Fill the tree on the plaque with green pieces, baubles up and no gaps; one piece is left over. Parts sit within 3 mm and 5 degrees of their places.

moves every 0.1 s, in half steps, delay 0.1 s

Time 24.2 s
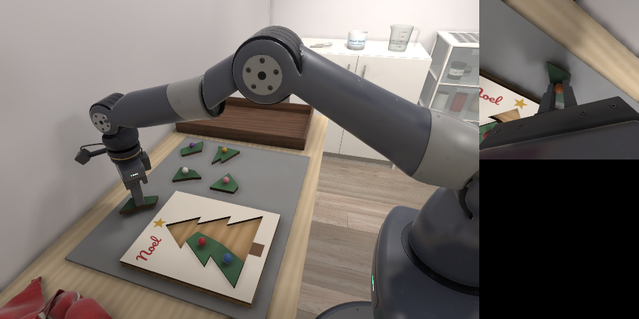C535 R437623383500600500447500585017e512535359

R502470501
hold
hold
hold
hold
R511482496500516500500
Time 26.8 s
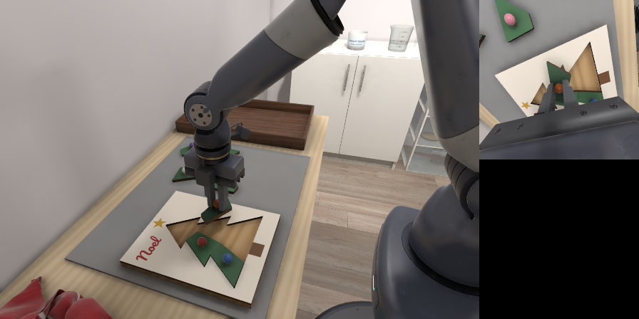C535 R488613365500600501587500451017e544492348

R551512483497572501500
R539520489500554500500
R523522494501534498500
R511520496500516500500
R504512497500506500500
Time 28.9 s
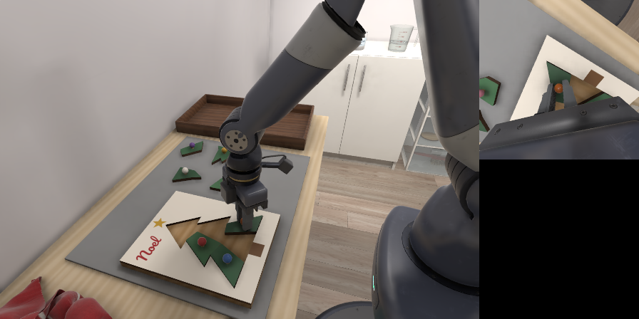C535 R501623362501600500545500411017e544492349

hold
hold
R502500501500500500510
R502498501
R502498501499500502514
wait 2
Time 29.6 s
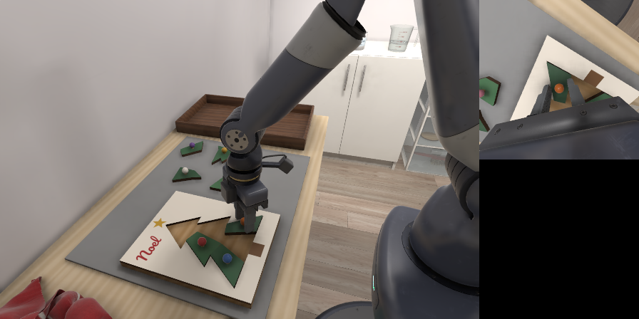C535 R501623362500600500545500411034e544492349

hold
R499488506
R497468514
R495460536
R490468564
R485482587
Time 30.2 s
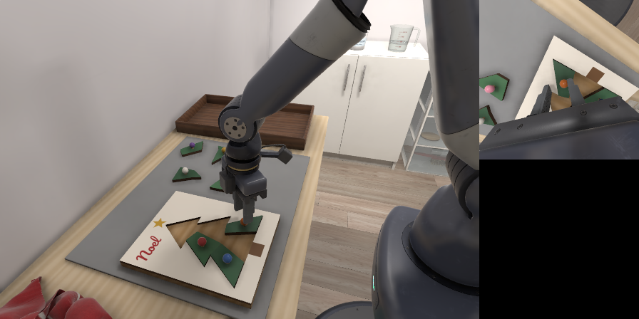C535 R501617366500600500545500411034e548490350

R483492597
R482498598503498499500
R482500598
R482498598
R484498599
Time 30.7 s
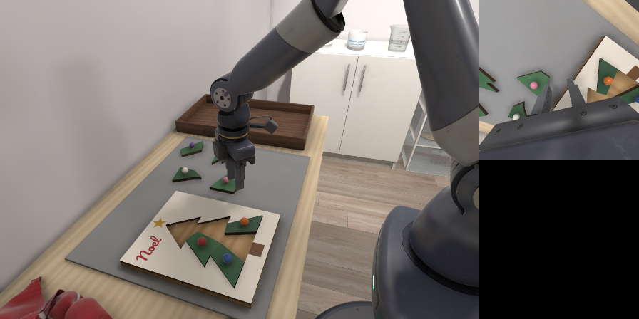C535 R495615391500600500546500411034e546495362

R484500597
R484500599
R482498598
R483498597
R484500595
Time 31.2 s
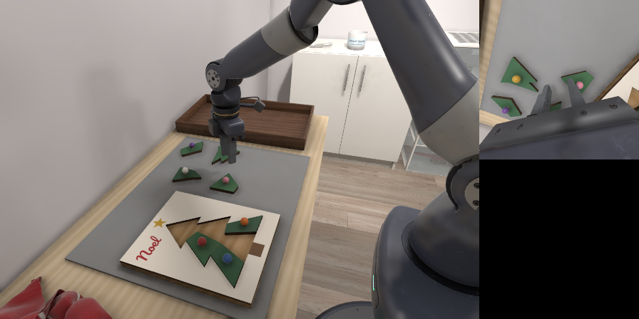C535 R490615418500600500546500411034e542505375

R485504587502498501500
R487506570
R493510546
R496510525
R500508509500500500500
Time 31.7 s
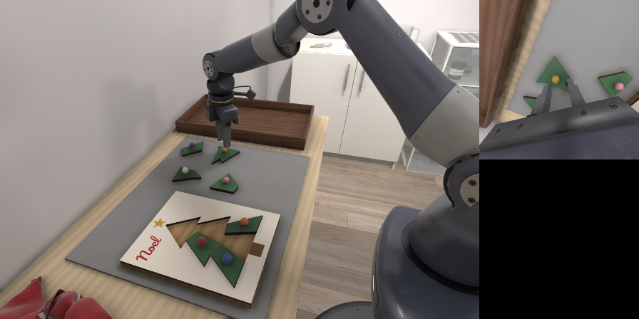C535 R486617439500600500547500412034e539517387

R499504502
hold
R501500498
hold
R503498499
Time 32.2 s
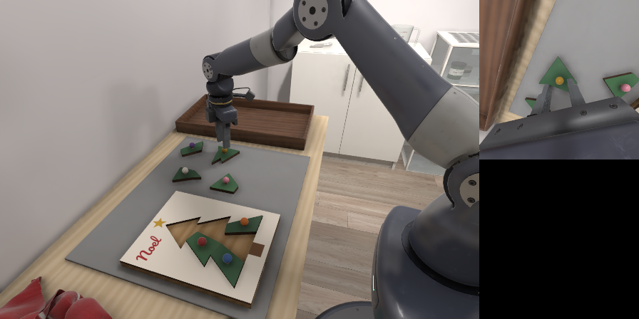C535 R486618440500600500547500412034e538519388

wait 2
R503512499
R505526498
R505530498
R503526499
R501516498
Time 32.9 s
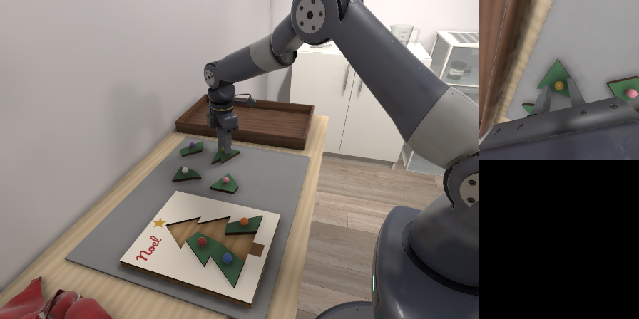C535 R486624440500600500547500412034e538521389

R500506500
hold
hold
R503498499500500500480
hold
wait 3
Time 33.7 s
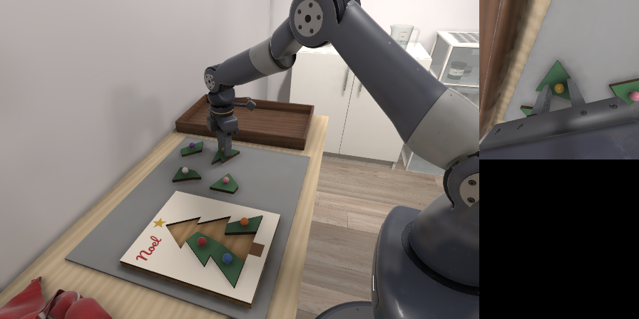C535 R486626440500600500547500412034e537522389

hold
hold
hold
R501496498
R501482498500500500496
R501468498
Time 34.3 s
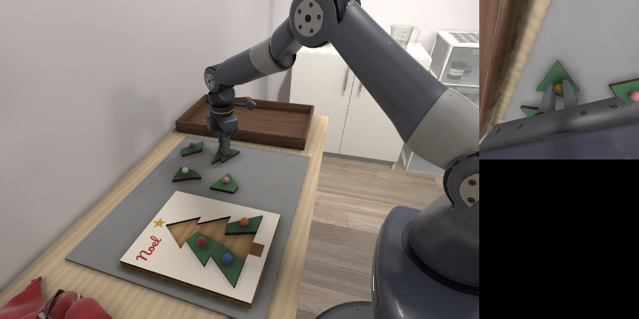C535 R486625440501600500547500412017e537522389

R503462499
R503466499
R500476500
hold
hold
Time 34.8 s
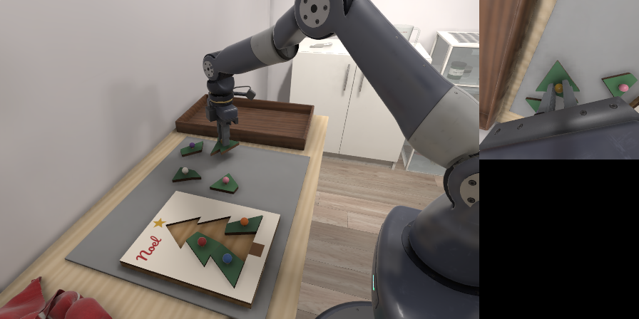C535 R486617440500600500547500412017e539519388

hold
hold
R499482484500486500500
R497468467500470500500
R490470444502450501500
R484486425500430500500
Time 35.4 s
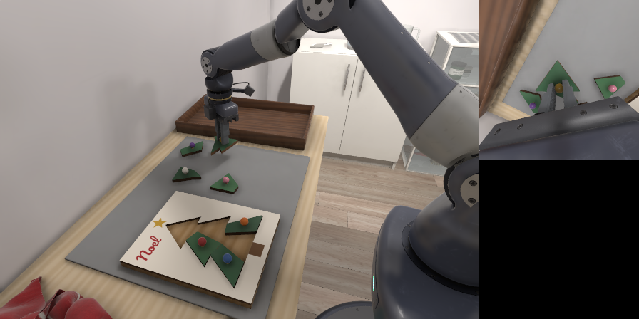C535 R485614435500600500560500420017e539515385

R481494414500422500500
R482496412500420500500
R483496413500420500500
R482498415498420499500
R483500413498418499500
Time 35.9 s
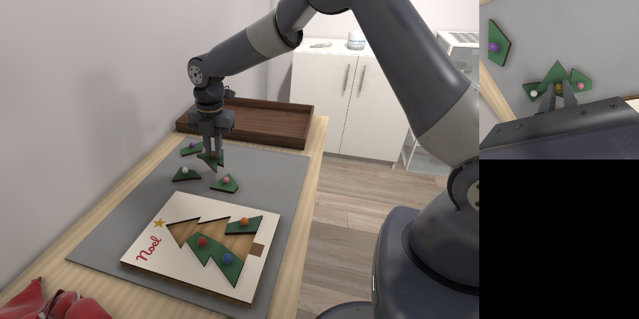C535 R480612413500600501598500481017e538507373

R482498415500420500500
R482498415500420500500
R483498413500420500500
R482500415500420500500
R482498415498420499500
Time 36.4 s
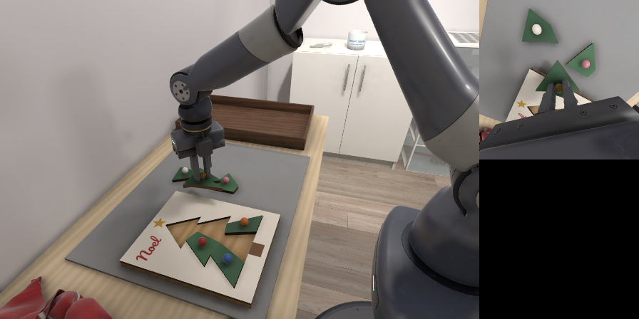C535 R475613389500600501584500554017e536502361

R484498416498420499500
R484500416500420500500
R482504415500422500500
R483510422500428500500
R489520445500446500500
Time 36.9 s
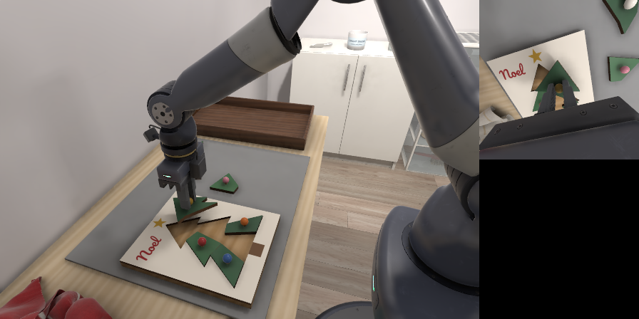C535 R470613366500600500525499597017e534501350

R496524469500470500500
R498520486497486501500
R502512496
hold
R502500501
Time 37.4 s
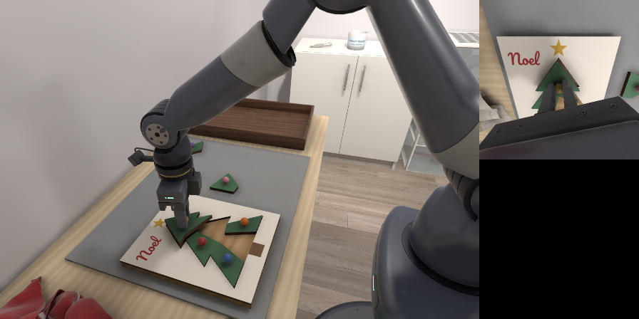C535 R469618360500600500504500600017e530503347

hold
hold
R501502503
hold
R501504503
R502504501502500501500
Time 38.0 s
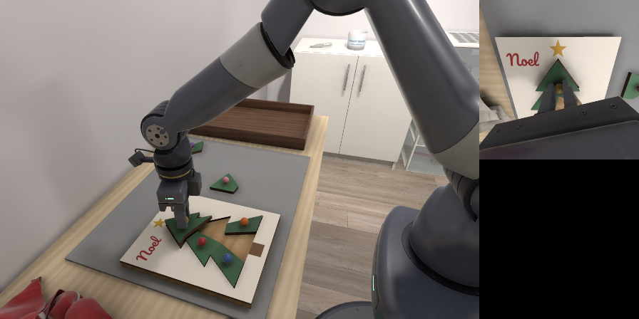C535 R469619360500600500504500600017e530503347

hold
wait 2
R504500502
R504502502
R502504501
R502504501
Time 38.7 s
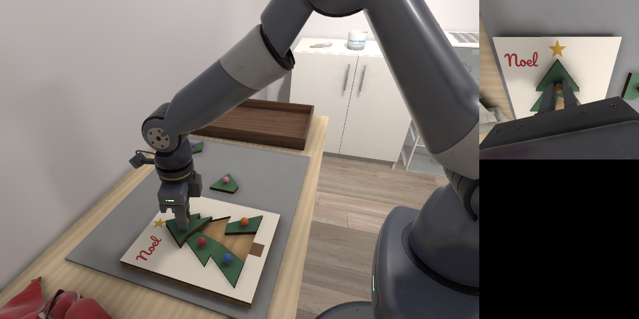C535 R469620360500600500504500600017e530504347

R502506501
R502508501
R502506501
R502504501
R502504501
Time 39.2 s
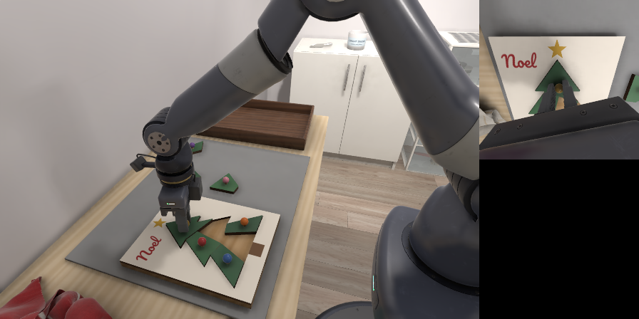C535 R469622360500600500504500600017e529505347

hold
hold
R503502499500500500517
hold
hold
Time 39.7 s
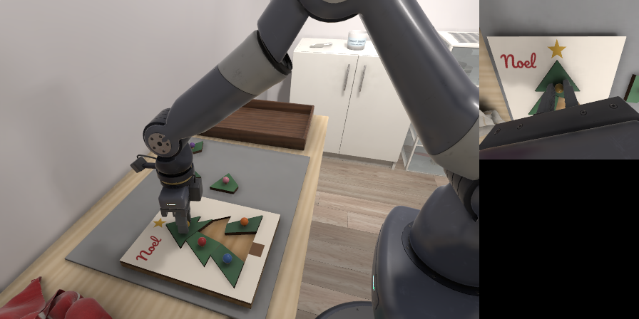C535 R469623360500600500504500600024e528505348

R502498501
hold
hold
R501486507
R499466520500502500500
R494460546500506500500
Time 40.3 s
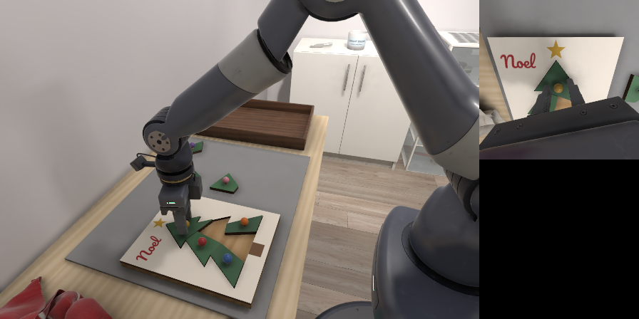C535 R469621362500600500504500600034e529505348

R488470577500510500500
R485484600500512500500
R484494606500514500500
R484498608500514500500
R483498610500514500500
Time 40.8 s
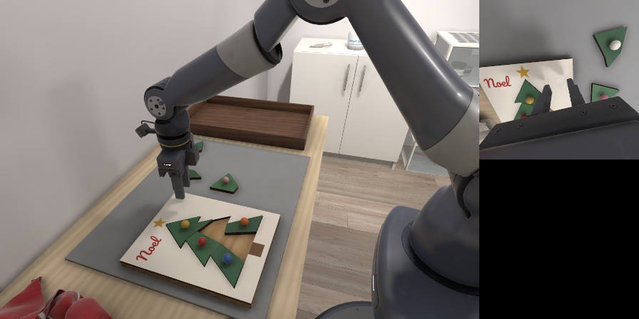C535 R465616385500600500515500599034e529507358

R484498606500514500500
R486502603502514501500
R488506586502512501500
R492510561502508501500
R496512534
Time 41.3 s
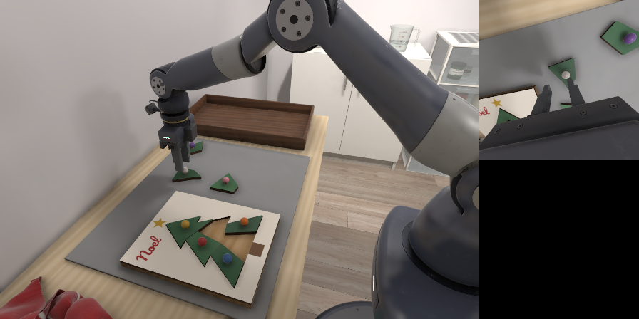C535 R460617411501600500526500596034e526520372

R499510515
R500506504
hold
hold
hold
R503512499500502500500
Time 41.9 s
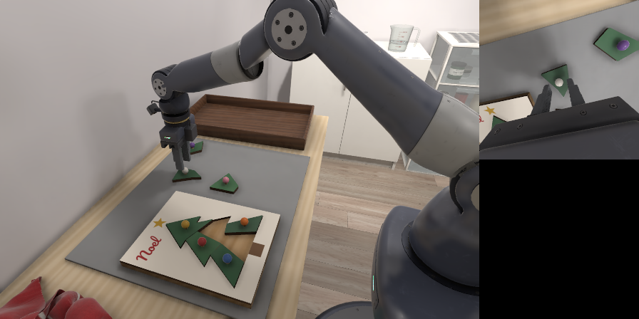C535 R460619414500600500527500596034e525523375

R503526499
R503532499
R502526501
R502516501
hold
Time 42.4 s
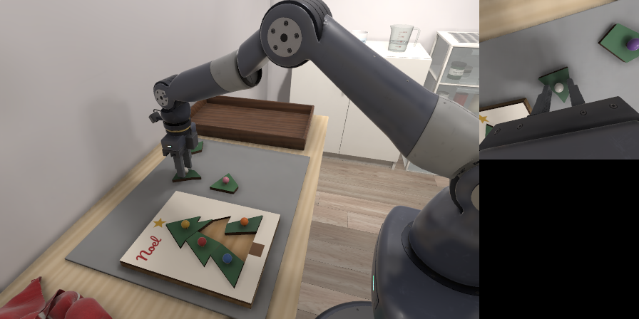C535 R460626414500600500528500596034e524526376

R503500499
R503498499500500500480
hold
hold
hold
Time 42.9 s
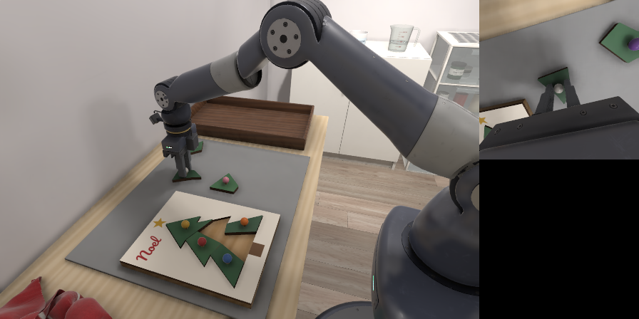C535 R460626414500600500528500596019e523527376

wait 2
R501496498500500500496
R501484498
R502468501
R502462501
R502464501
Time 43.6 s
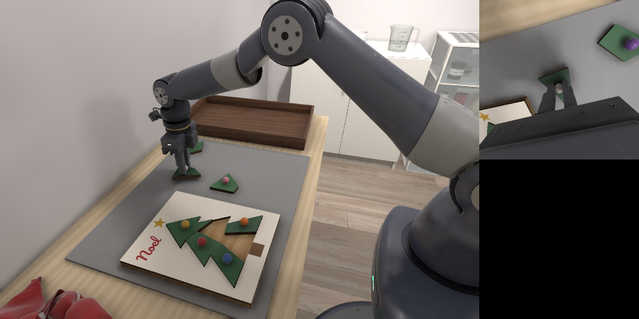C535 R460623414500600500528500596017e524525375

R501476498
hold
hold
hold
R508482488499492502500
R516468472499480502500
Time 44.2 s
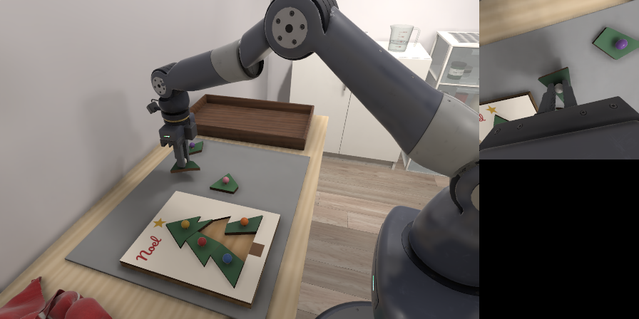C535 R460618414501600500528500596017e525523375

R528470445500464500500
R538482421501450498500
R544490408501442498500
R545496406500440500500
R545500406498440499500
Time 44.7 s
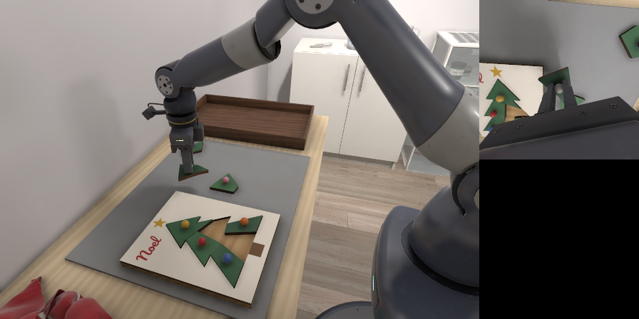C535 R468612398500600501491499600017e531509365

R547498407498440499500
R547498407500438500500
R544500408500440500500
R541506413500444500500
R539512423498450499500
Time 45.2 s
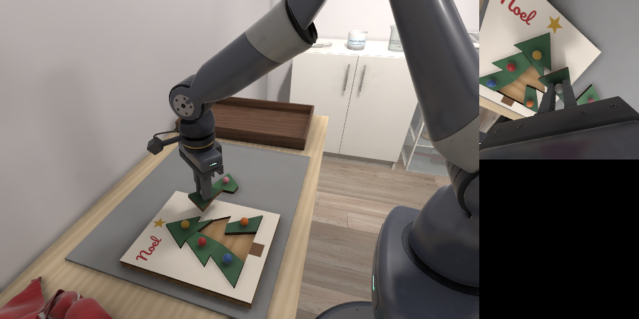C535 R480613373500600501439500579017e539497352

R526518448498466499500
R514524473500482500500
R508520488
R504512497500498500500
hold
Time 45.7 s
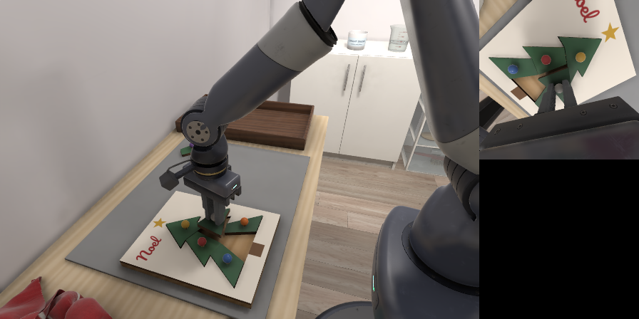C535 R486618360500600500419500559017e540495347

hold
hold
R502502501
R500504500
R500506500
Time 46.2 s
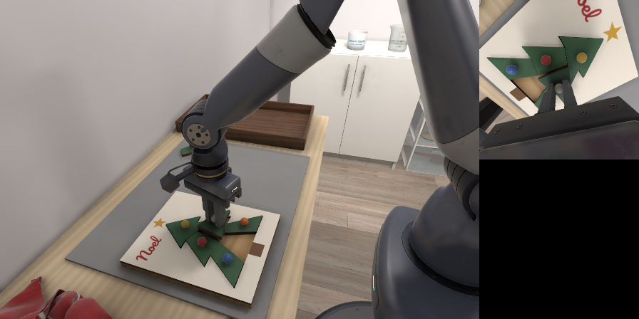C535 R486619360500600500419500559017e539496347

R503504499
R503502499
R502500501
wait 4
R503500499
R503502499
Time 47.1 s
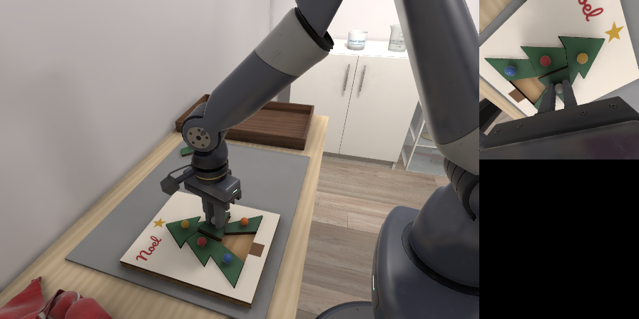C535 R486620360500600500419500559017e538496347

R502506501
R502508501
R500508500
hold
R500502500
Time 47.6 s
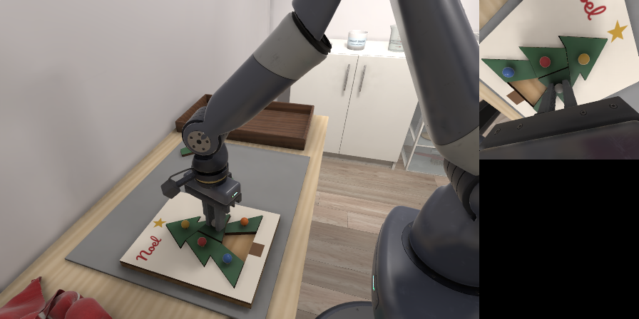C535 R486622360500600500419500559017e537497347

R502502501500502500500
R502502501
R502502501
R502502501
hold
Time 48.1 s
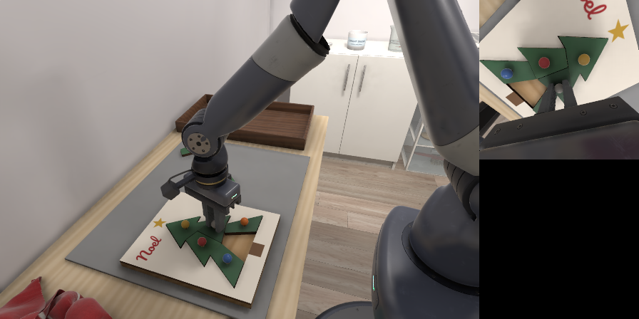C535 R485623360500600500420500559017e536498347

hold
R502500501500500500518
hold
hold
hold
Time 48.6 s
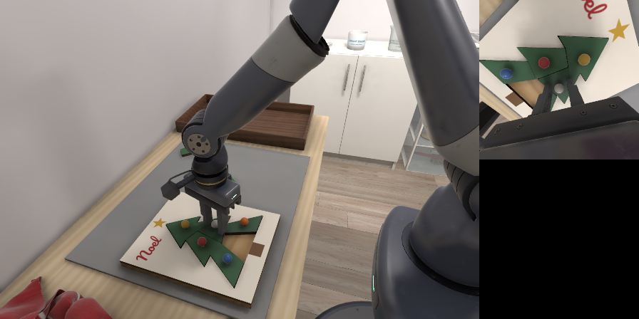C535 R485623360501600500420500559035e536498348

R501486507
R504466520
R506460546499498502500
R508470578
R510484601500498500500
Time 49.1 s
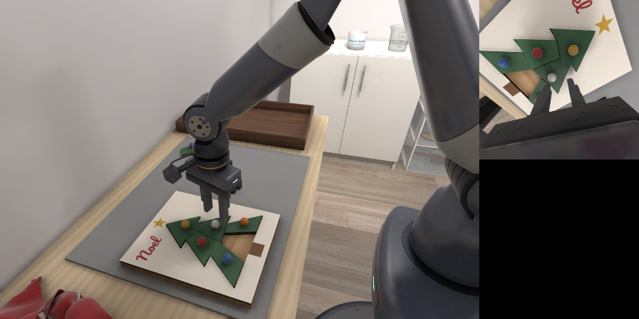C535 R486617367500600500419500559035e540495349

R512494609501496498500
R512500609
R510502604502498501500
R510506588502498501500
R507510562
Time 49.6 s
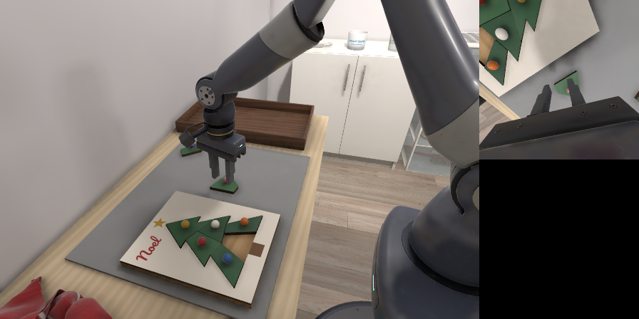C535 R488616396500600500418500557035e541499363

R504512536500498500500
R504510515
R503506504
R500502500
hold
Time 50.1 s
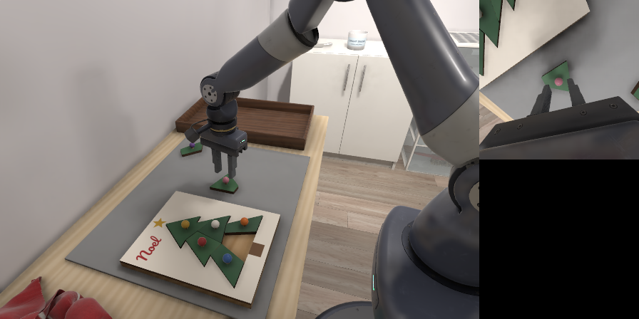C535 R489619403500600500417500556035e540502369

hold
R503498499
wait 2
R503512499
R504524497
R503530499
R503524499
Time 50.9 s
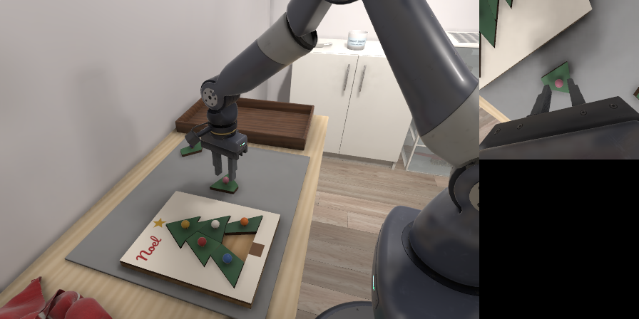C535 R489622403500600500417500556035e539503369

R503514499
R503506499
hold
hold
R502500501500500500479
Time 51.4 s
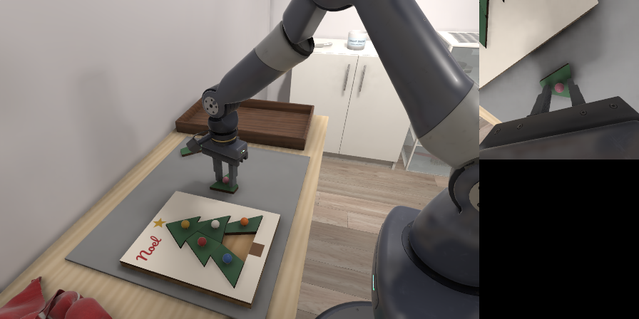C535 R489626403500600500417500556035e538505370

hold
hold
hold
R501498498
hold
R501494498500500500496
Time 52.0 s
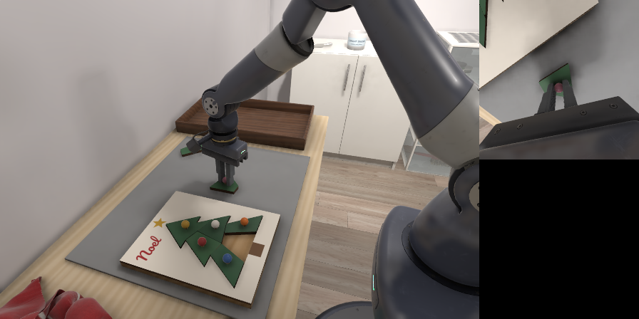C535 R489626403500600500417500556017e538506370

R502482501
R502470501
R502462501
R503462499
R503478499
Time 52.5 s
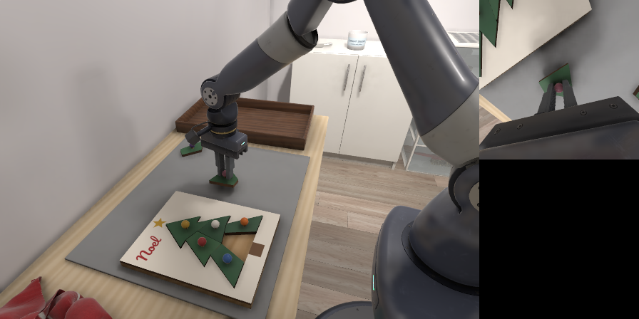C535 R489618403500600500417500556017e541502368

hold
hold
R503486490500514500500
R504472479500532500500
R506474465500552500500
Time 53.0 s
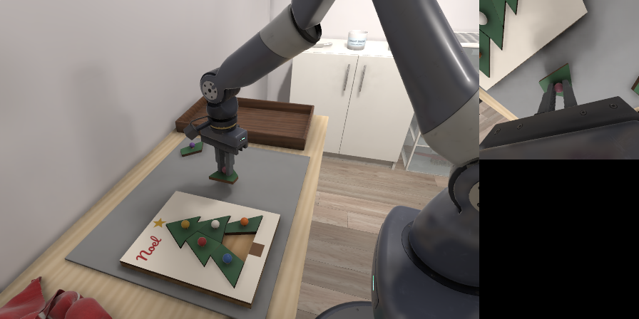C535 R489616401500600500422500562017e542501367

R509484455500566500500
R509490451500574500500
R509494451499576502500
R510498449499576502500
R510498449499576502500
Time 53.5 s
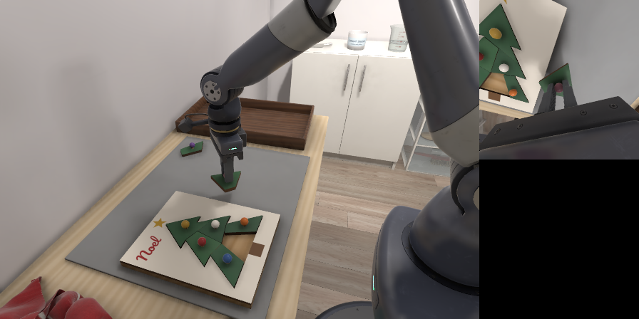C535 R492613389500600500474500597017e545495360

R510498449500578500500
R510500449498578499500
R509500451497578501500
R509498451499576502500
R510498449500576500500
